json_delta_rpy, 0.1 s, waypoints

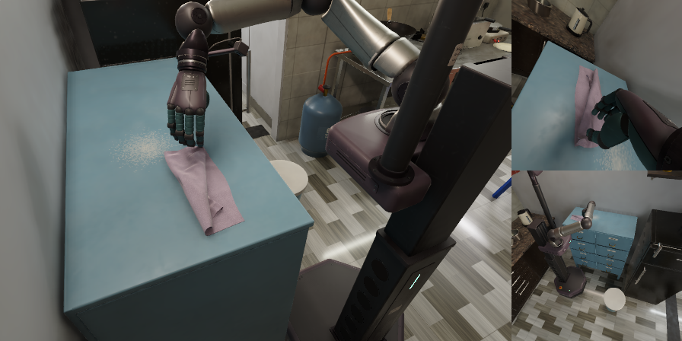R 190 486 1180, -2 5 -100, -91 41 4, 27, tips 15 25 124, 21 68 126, 4 67 125, -12 68 122, -28 70 109. Camera -372 610 1575, 68 -32 -66, -41 -91 2

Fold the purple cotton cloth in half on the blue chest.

{"arm": {"position": {"x": -55.1, "y": 5.0, "z": 7.3}, "rotation": {"roll": 0.5, "pitch": -0.8, "yaw": -11.5}, "thumb": {"thumb_x": 0.0, "thumb_y": 0.1, "thumb_z": 0.0}, "index": {"index_x": 0.0, "index_y": -0.9, "index_z": -1.2}, "middle": {"middle_x": 0.0, "middle_y": 0.2, "middle_z": 0.0}, "ring": {"ring_x": 0.0, "ring_y": 0.2, "ring_z": 0.0}, "little": {"little_x": 0.0, "little_y": 0.3, "little_z": 0.0}}}
